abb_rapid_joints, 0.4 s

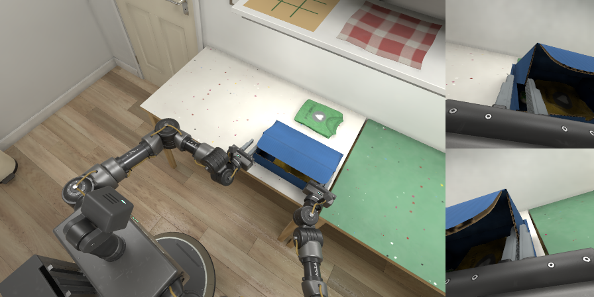R joints 74 53 -88 95 17 -36 81, 766 -344 129, 100 8 -2, 8 -100 -6, 2. L joints 85 3 -87 93 -62 -91 150, 681 -24 135, 100 0 -8, 0 -100 2, 22. Torso joints 534. Base. Camera 172 -312 1060, 37 35 -86, 67 -75 -1
T_ROB_R: MoveAbsJ [73.9,53.0,-88.3,95.4,17.0,-36.3,80.7], vmax, fine, tool0;
T_ROB_R: g_MoveTo 2.4;
T_ROB_L: MoveAbsJ [84.9,2.8,-87.0,93.0,-61.6,-90.6,149.5], vmax, fine, tool0;
T_ROB_L: g_MoveTo 22.4;
Set_torso [534.0];
Set_base [0.0,0.0,0.0];

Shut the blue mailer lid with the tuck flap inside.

T_ROB_R: MoveAbsJ [73.9,53.0,-88.3,95.4,16.8,-36.4,80.9], vmax, fine, tool0;
T_ROB_R: g_MoveTo 0.0;
T_ROB_L: MoveAbsJ [97.6,12.5,-100.7,102.7,-46.0,-73.1,144.7], vmax, fine, tool0;
